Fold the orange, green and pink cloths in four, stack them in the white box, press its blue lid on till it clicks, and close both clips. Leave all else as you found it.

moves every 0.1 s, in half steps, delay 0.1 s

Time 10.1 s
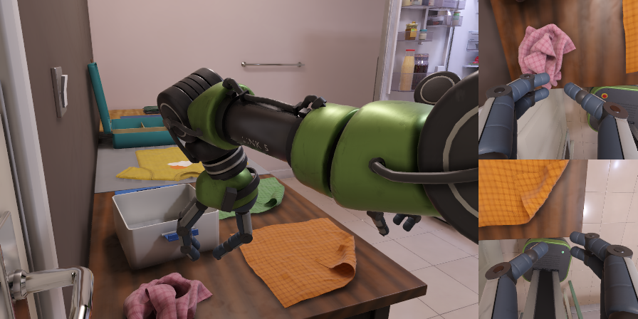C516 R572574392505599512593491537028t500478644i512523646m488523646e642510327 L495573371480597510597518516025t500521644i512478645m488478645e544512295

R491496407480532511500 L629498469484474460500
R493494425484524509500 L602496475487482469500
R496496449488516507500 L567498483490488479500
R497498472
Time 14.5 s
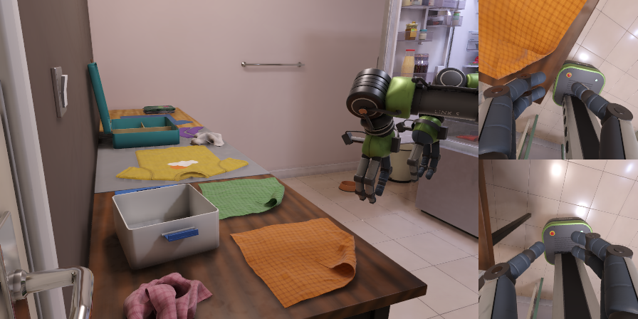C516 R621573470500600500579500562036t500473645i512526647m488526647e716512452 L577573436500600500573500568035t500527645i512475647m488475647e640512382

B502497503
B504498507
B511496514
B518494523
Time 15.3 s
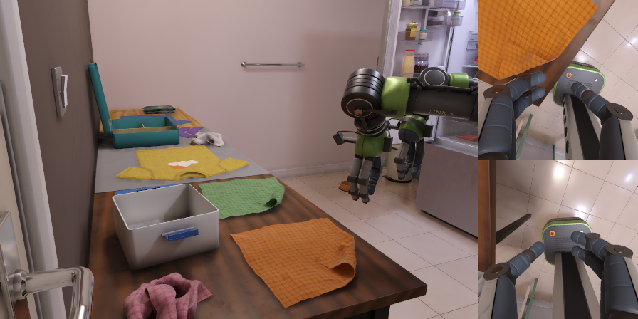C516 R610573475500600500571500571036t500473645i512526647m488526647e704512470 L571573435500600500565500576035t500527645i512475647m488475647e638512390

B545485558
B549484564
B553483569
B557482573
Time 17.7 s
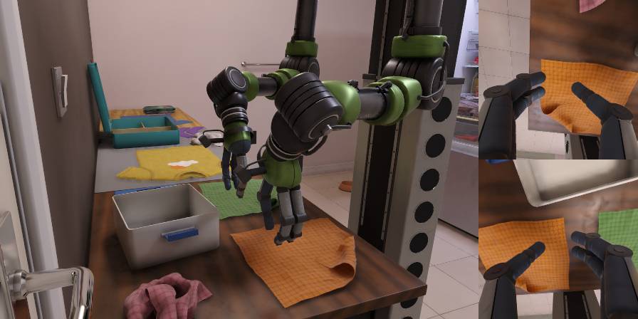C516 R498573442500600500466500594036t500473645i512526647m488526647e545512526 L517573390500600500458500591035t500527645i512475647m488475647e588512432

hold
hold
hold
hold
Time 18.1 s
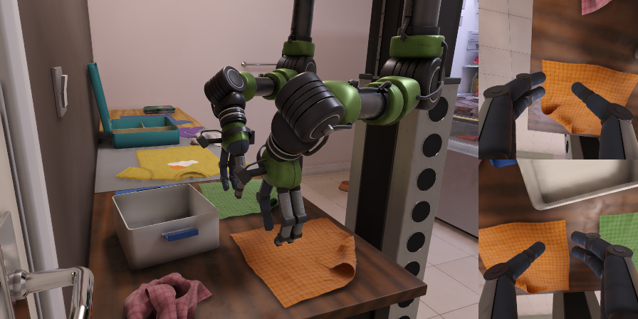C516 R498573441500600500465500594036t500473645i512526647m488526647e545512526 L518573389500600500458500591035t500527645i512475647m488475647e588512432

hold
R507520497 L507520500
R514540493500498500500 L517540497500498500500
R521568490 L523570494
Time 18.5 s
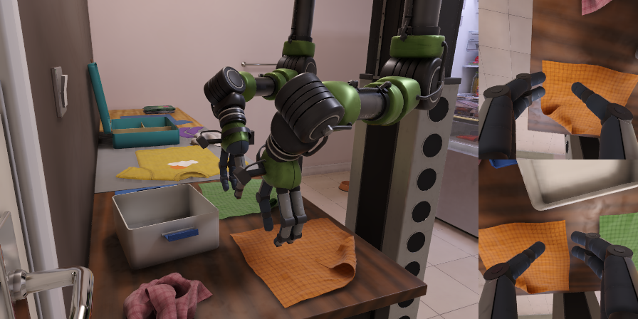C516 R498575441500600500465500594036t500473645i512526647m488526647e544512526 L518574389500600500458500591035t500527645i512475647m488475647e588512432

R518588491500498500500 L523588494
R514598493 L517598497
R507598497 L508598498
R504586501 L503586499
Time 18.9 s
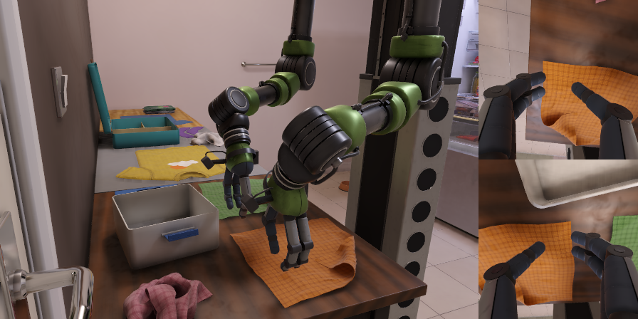C516 R501586439500600501464500593036t500473645i512526647m488526647e543511524 L521586388500600501457500590035t500527645i512475647m488475647e588512432

R501574503 L502572501
R502556501 L502556504
R502544504 L502544504
R502526504
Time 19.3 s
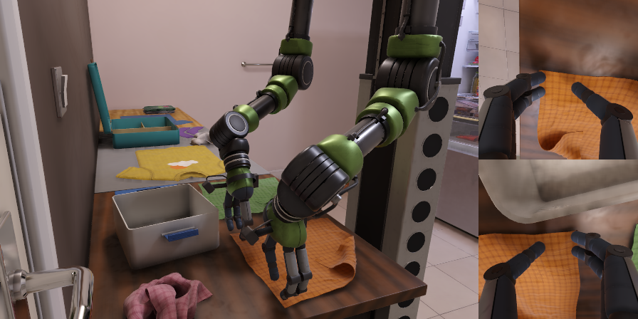C516 R501600439500600500464500593036t500473645i512526647m488526647e540511520 L521600388500600501457500590035t500527645i512475647m488475647e584512429

L502512501
L502504501
Li500499500m500499500
L502504501500498500500
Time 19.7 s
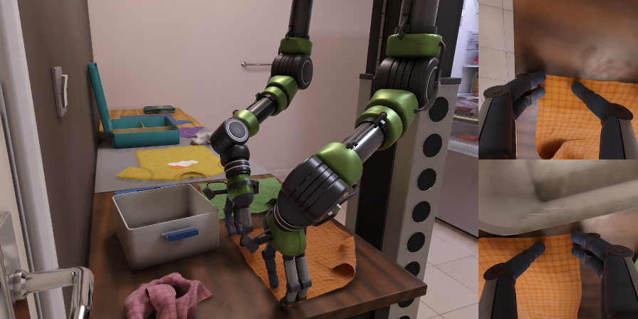C516 R501602439500600500464500593036t500473645i512526647m488526647e540510520 L521602388500600500457500590035t500527645i512475646m488475646e584512428

hold
R502504501i500501500m500501500
hold
R502506501 L502506501
Li500498501m500498501
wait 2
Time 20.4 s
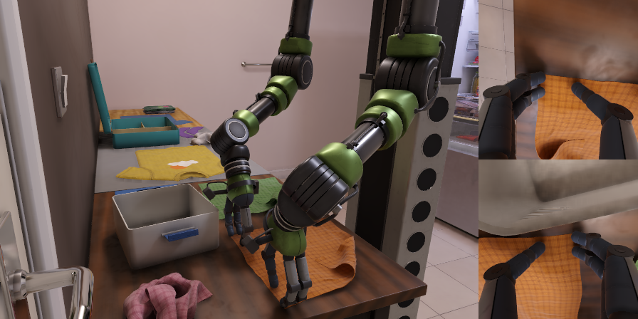C516 R501602439500600500464500593036t500473645i512526646m488526646e540510519 L521602388500600500456500590035t500527645i512475646m488474646e584512428

Rt500504500i500496500m500496500 Lt500496500i500504500m500504500
hold
Rt500504500i500496500m500496500 Lt500496500i500505500
Rt500504500i500496500m500496500 Lt500501500i500504500m500504500
Rt500504500i500496500m500496500 Lt500501500i500504500m500504500
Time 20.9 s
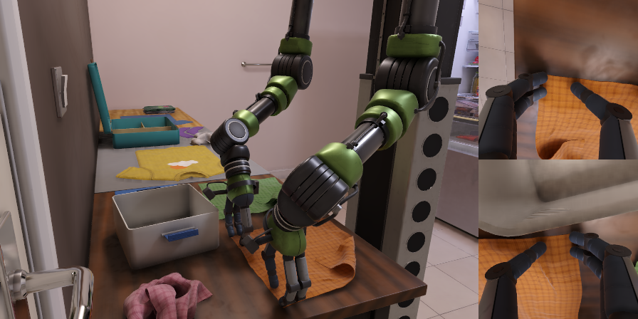C516 R501602439500600500464500593030t500475645i512522646m488523646e540510519 L521602388500600501456499590030t500526645i512478646m488478646e584512428

Rt500499500i500496500m500496500 Li500504500
R501508506t500499500i500496500m500496500 Li500504500m500504500
Ri500496500m500496500 Li500504501m500503501
Ri500496501m500496501 Li500504501m500503501
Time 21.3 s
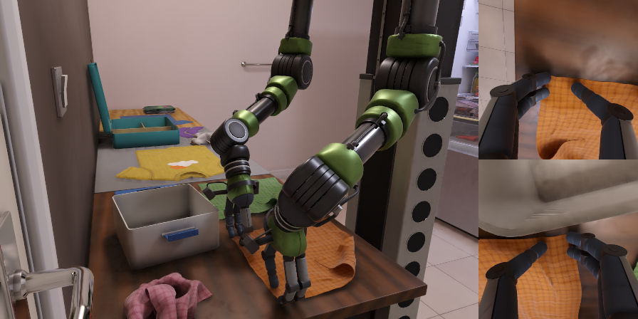C516 R501602439500600499464500593026t500475645i512518646m488519646e540510519 L521602388500600501456499590028t500527645i512482646m488481646e584512428

Ri500496501 Li500504501m500504501
Rt500499500i500496500m500496500 Li500505500m500504500
Ri500495500m500496500 Li500505500m500505500
Ri500496500m500496500 Li500505500m500504500
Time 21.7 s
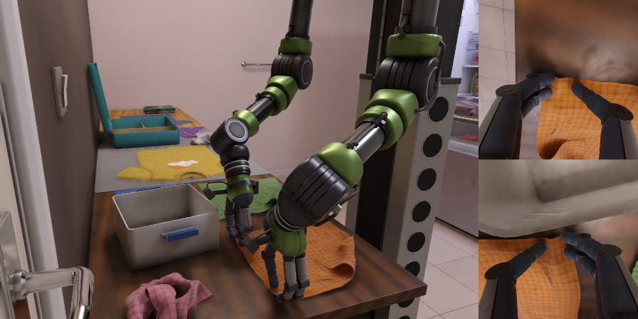C516 R501602439500600500464500593022t500474645i512513646m488514646e540510519 L521602388500600500456500590023t500527645i512488646m488486646e584512428

Ri500496501m500496501 Lt500501500i500505500m500504500
Rt500499501i500496501m500496501 Li500504500m500504500
Ri500496501m500496501 Li500504500m500504500
Ri500495500m500496500 Li500504501m500503501
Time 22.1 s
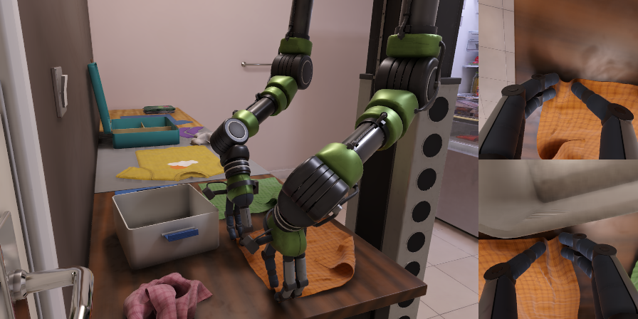C516 R501602439500600500464500593017t500474645i512508646m488509646e540510519 L521603388500600500456500590017t500527645i512494646m488492646e584512428

Ri500495500m500495500 Li500504501m500503501
Ri500495500m500495500 Li500504501m500504501
Ri500496500m500496500 Li500503500m500504500
Rt500501500i500501500m500501500 Lm500504500
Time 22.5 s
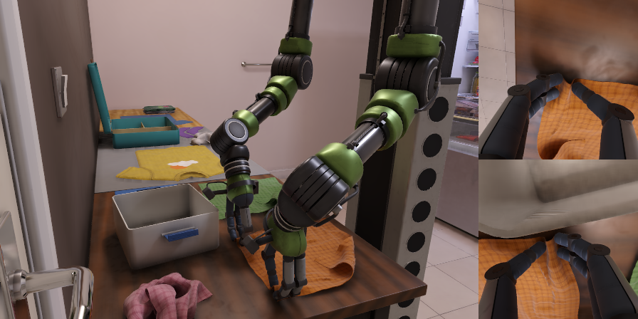C516 R501602439500600499464500593011t500474645i512502646m488503646e540510519 L521602388500600500456500590013t500528645i512499647m488496646e584512428

Rt500512497i500493497m500493497 Lt500495499i500504498m500503498
Rt500522492i500486492m500486492 Lt500483495i500511494m500510495
R502506504t500529487i500480488m500480488 Lt500473490i500518489m500516490
R507492504501500498500 L504492508497500498500t500473488i500517489m500516490
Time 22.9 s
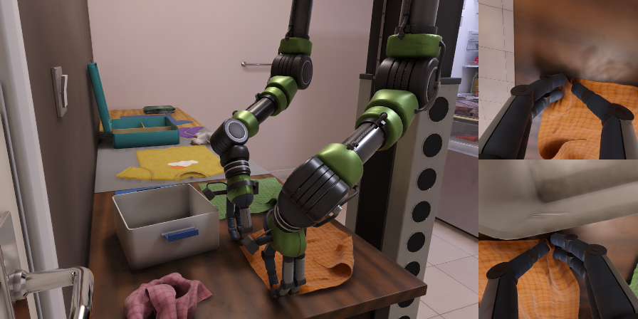C516 R501603438500600499464501593000t500481643i512494643m488497644e540510519 L521603388500600501456499590000t500522643i512506643m488504643e584512428

R514470505502500497500i500487492m500484491 L508468517495500497500t500478490i500513492m500513492
R529440515504500491500 L520438531494500491500m500512493
R546410531507500486500m500487493 L539408546491502484500
R563390550509502480500 L557390558487502479500m500513493
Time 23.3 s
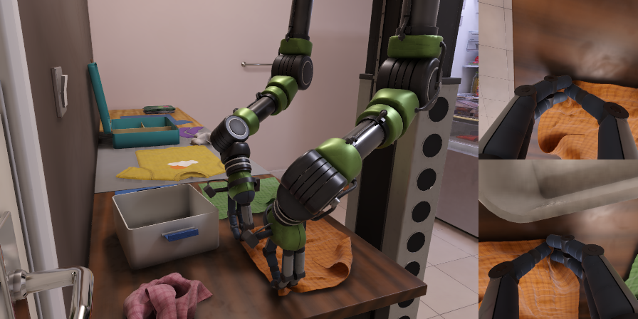C516 R503599439502600500464501593000t500483643i512493642m488495642e541511521 L522599390502600499456502590000t500516642i512509642m488506642e587512431

R574380562510502475500 L569380566485502475500
R579380568511502473500 L577378569484500474500
R581384569511502473500 L580382571484500474500
R583390571510502475500 L583390571484500477500
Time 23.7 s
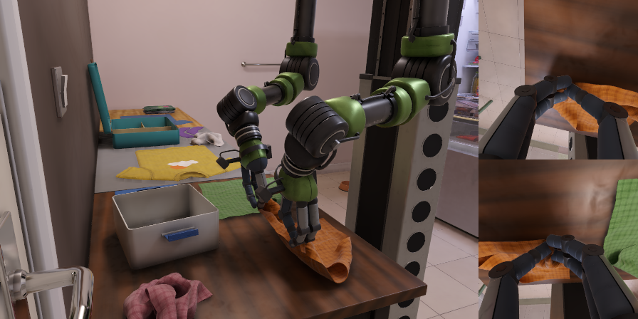C516 R515579449516599505465501594000t500483643i512494642m488495642e550512534 L533579401515598490459515590000t500516642i512509642m488507642e603510442

R584396572510500478500 L584396572485498480500
R588402574509500480500i500487492 L586402573484498482500
R589406575508500481500 L588404574484498484500
R590408573508502481500 L589406575486496485500
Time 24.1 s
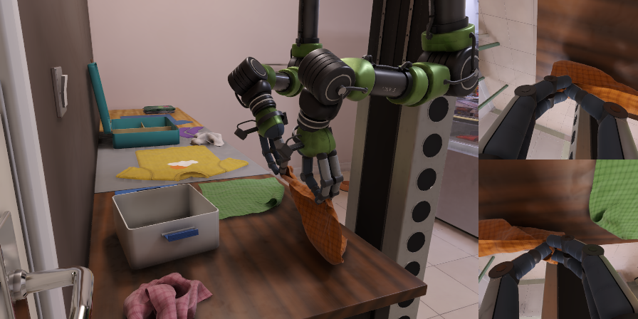C516 R529562460527596510466500594000t500483643i512494642m488495642e557511544 L547562412526595481460528587000t500516642i512509642m488507642e619504444

R590408573508502481500 L590408573487496487500
R595414570508500481500 L594416568488494482500
R604424564507500483500 L603426562486494474500
R614436556506500485500 L612438556483492464500
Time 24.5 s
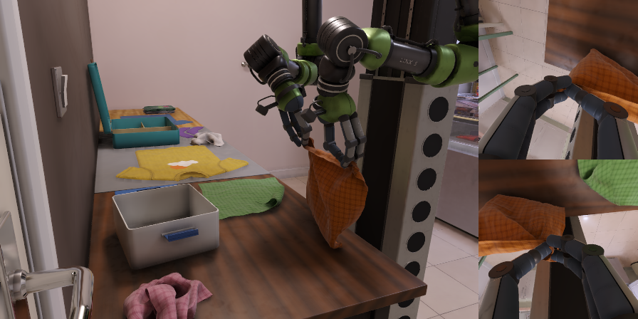C516 R544547472537592513467500594000t500483643i512493642m488495642e563509555 L562547424534591475461538584000t500516642i512509642m488507642e635497435

R619446552506500487500 L618446551481492456500
R611456544505500489500 L609456542490494457500
R590464535 L591466530506498466500
R561476524502500494500 L563478521516500477500
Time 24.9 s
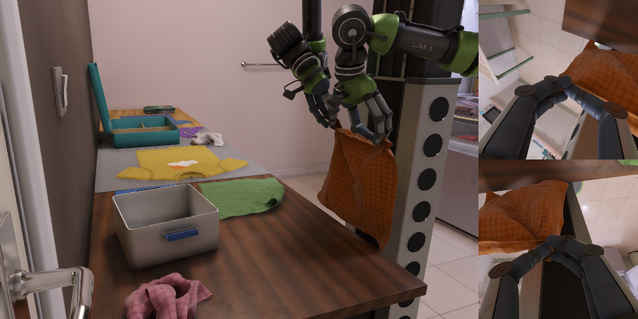C516 R563538480542589515467500594000t500483643i512493642m488495642e562505568 L580538432553579470468552579000t500516642i512509642m488507642e640493418

R533488515501500496500 L535488512515500488500
R514496507
hold
hold
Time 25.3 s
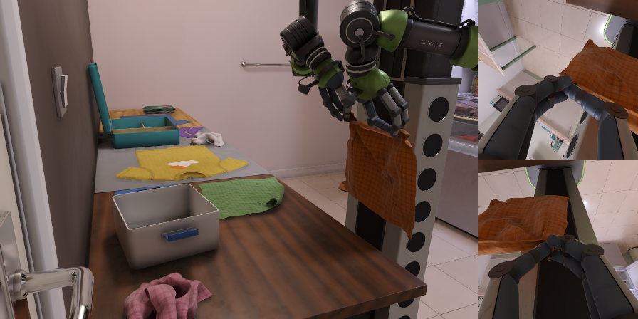C516 R569536482544588515467500594000t500483643i512493642m488494642e560504572 L586536434558578475471548583000t500516642i512509642m488507642e643491420

hold
hold
hold
hold
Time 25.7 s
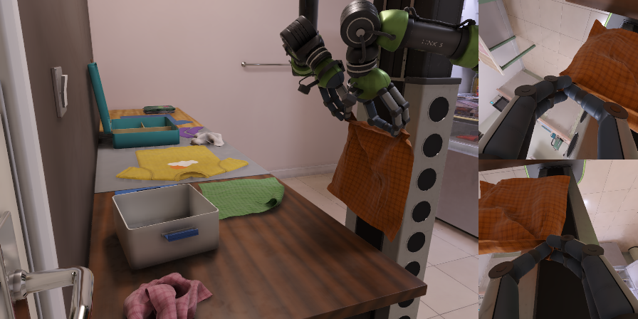C516 R569536482545588516467500594000t500483643i512493642m488494642e560504572 L586536434558577476471548583000t500516642i512509642m488507642e644491421

hold
R497524501499500504500 L498524499507504504500
R496550499497500508500 L499548497515508510500
R496578499495500514500 L498576496524510518500
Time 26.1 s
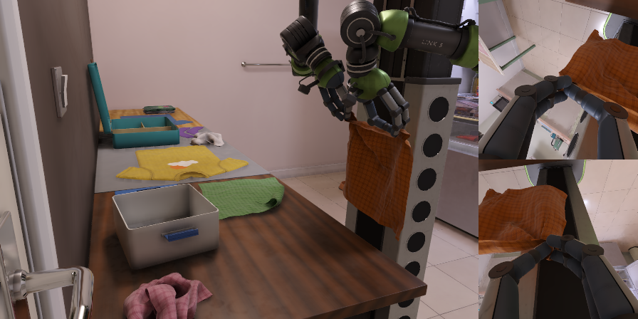C516 R569537482544589515467500594000t500483643i512493642m488494642e560503572 L586537434557579476472546584000t500516642i512509642m488507642e645490423

R494594498494500515500 L496592495530512523500
R485606497493500522500 L487606494530514527500
R471612493490500525500 L473610489526514532500
R446608483490500529500 L449606482515510535500m500513492
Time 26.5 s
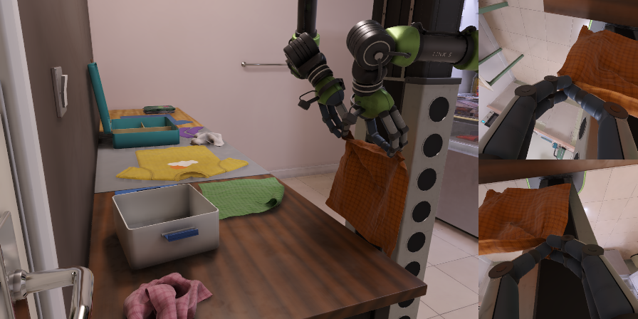C516 R568552481536592513467500594000t500483643i512493642m488495642e558502576 L585552433546588486473529592000t500516642i512509642m488507642e647487445

R424600473488500533500 L426596474504506537500
R405588465486500534500 L408586464497502537500
R398578462488500533500 L399576460494500534500
R390560459491500528500 L391558458497500529500
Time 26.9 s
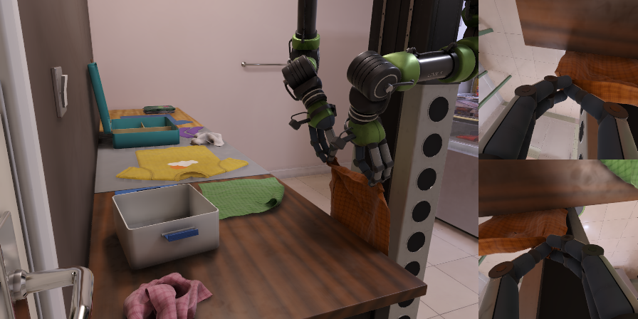C516 R556568477520598506467500594000t500483643i512493642m488495642e561503572 L573568429528595488471520594000t500516642i512509642m488507642e638492453

R384544457494500520500 L384540457501500523500
R378524456497500512500 L378522456506498516500
R373512455 L374510453509498511500
R371504456 L373502452512498508500
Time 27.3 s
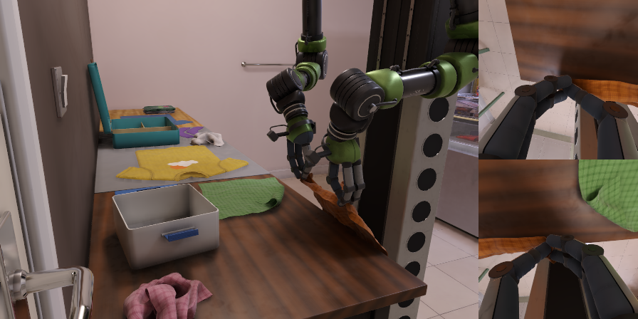C516 R537575470510599503467500594000t500483643i512493642m488495642e564508559 L554575422516598489468516594000t500516642i512509642m488507642e624501449

R369500455 L373500452512500508500
R372498454 L373498452512500508500
R373498455 L374498453512500508500
R377498457 L379498454513498506500
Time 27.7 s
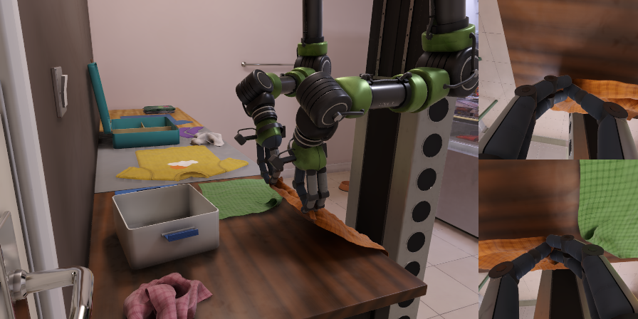C516 R516575463509600503467500594000t500483643i512493642m488495642e558511543 L533575415512599495468508594000t500516642i512509642m488507643e606509440

R384498460 L386498459513498506500t500481491
R403498468 L405498465
R428498475 L427498472507500504500
R459498486 L457498485
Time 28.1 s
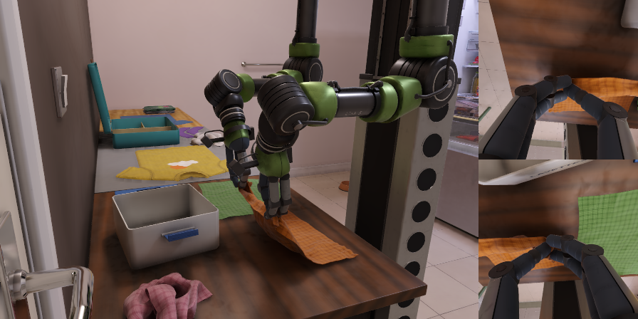C516 R498575457509600503467500594000t500483643i512493642m488495642e547512531 L515575408509600502467502594000t500516642i512509642m488507643e590512432

R480498494
hold
hold
hold
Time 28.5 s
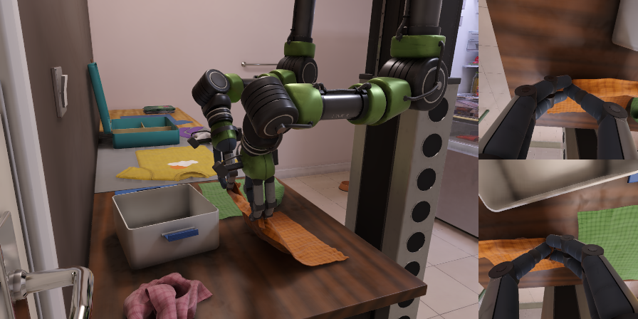C516 R494575455509600503467500594000t500483643i512493642m488495642e545512529 L511575407508600503467500594000t500516642i512509642m488507643e588512431

hold
hold
hold
R503498502
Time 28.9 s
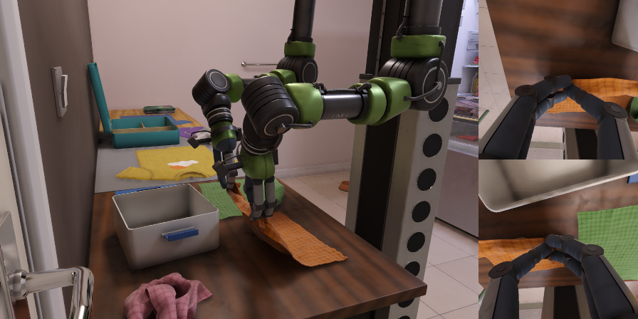C516 R494575455509600503467500594000t500483643i512493642m488495642e545512529 L511575407508600503467500594000t500516642i512508642m488507643e587512431

R505498503
hold
hold
hold
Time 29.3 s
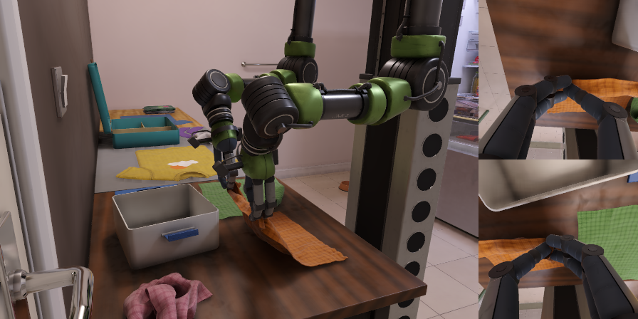C516 R494575455509600503467500594000t500483643i512493642m488495642e546512530 L511575407508600503467500594000t500515642i512508642m488507643e588512431

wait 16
Lt500481491
hold
Lt500482492
R508502503500498500500 L509500504500498500500
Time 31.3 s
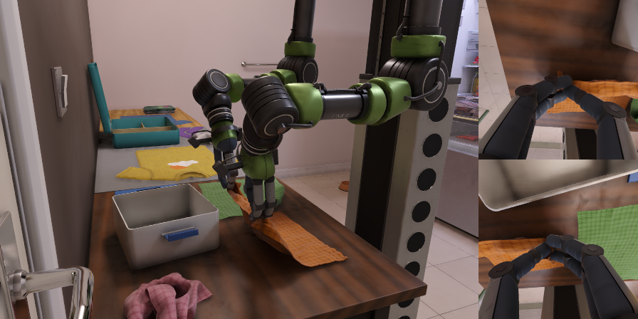C516 R494575455509600503467500594000t500483643i512493642m488495642e546512530 L511575407508600503467500594000t500514641i512509642m488507643e588512431

R520504506500494500500 L528504509500494500500
R537508513500490500500 L553508519500490500500m500514491
R554512520499486502500 L577512528500486500500
R569518527499486502500 L595518538498486499500
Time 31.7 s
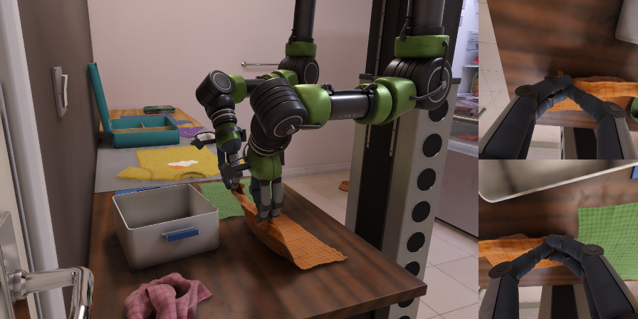C516 R498576457509600503463500593000t500483643i512493642m488495642e548512532 L517576409508600503463500593000t500514641i512509642m488506643e594512434

R580526532500486500500 L603526541495486497500
R585534536500490500500 L602536545492490494500
R587546540 L598544545487496491500
R587556542499496502500 L592554546487500491500
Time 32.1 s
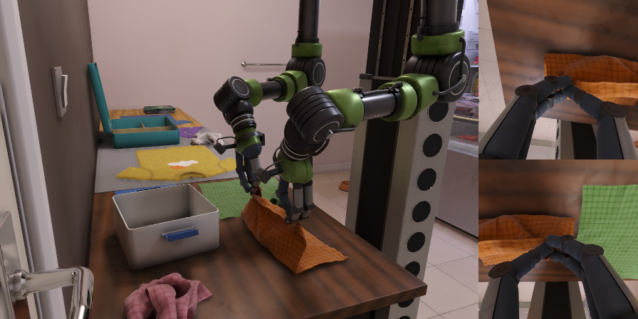C516 R510580461508600504457500590000t500483643i512493642m488495642e553512537 L532580415510600501457503590000t500514641i512509642m488506643e605509441

R586564541 L586564544486502493500
R580570539498498503500 L581572541487500498500
R572574537497500505500 L573574535488500504500
R558572532494500508500 L560570529490500508500
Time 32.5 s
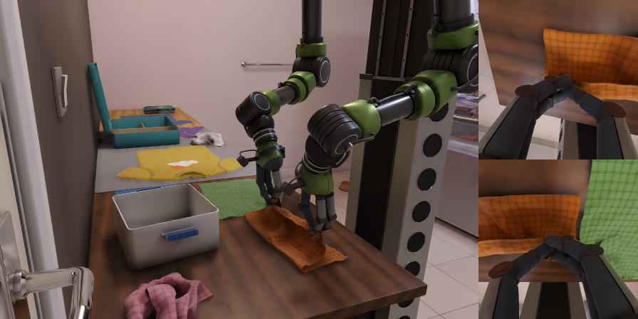C516 R525592468506600503456500590000t500483643i512493642m488495642e561510549 L547592422513599493457512590000t500514641i512509642m488506643e619504446

R542562524495500511500 L543562522490500510500
R526548515495500511500 L527546514493500510500
L513528506
L506512502
